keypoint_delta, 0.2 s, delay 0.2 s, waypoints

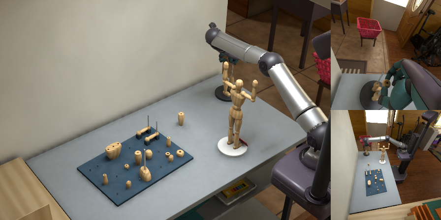R 302 1317 2090, -10 95 30, 97 3 23, 7, tips 18 31 106, 19 62 108, 6 44 68, -10 42 60, -22 40 55. Base. Camera 1517, 0 61 79, 100 0 0

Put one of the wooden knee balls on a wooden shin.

R501510500503499500494499498t500501499i500497499m500500500l501500499 B500500500
